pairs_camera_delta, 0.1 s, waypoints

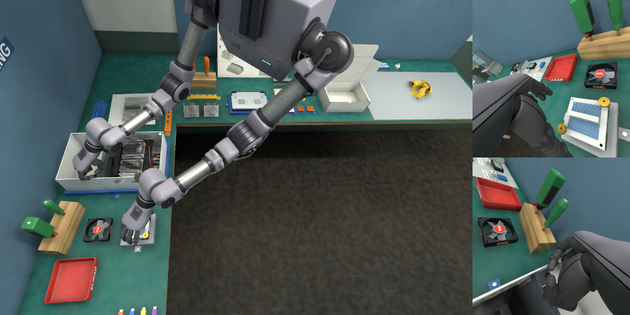R -575 70 1019, -8 54 84, -76 50 -40, 0, tips 15 35 108, 22 56 110, 5 44 66, -12 41 59, -27 39 54. L -351 239 907, -8 54 84, 63 -62 46, 96, tips 15 12 123, 26 -105 124, 5 -106 125, -16 -106 122, -40 -102 103. Base. Camera 1067, 8 -54 -84

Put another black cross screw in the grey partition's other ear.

R: position x=+0 y=+0 z=+0 rotation rx=+0.0 ry=+0.5 rz=+0.7 grip=+9 thumb thumb_x=+0 thumb_y=-4 thumb_z=+0 index index_x=+1 index_y=+8 index_z=+0 middle middle_x=+0 middle_y=+0 middle_z=+7 ring ring_x=+0 ring_y=-1 ring_z=+6 little little_x=+0 little_y=-1 little_z=+4 | L: position x=+0 y=+0 z=+0 | base forward=+0 left=+0 turn_left=+0.0
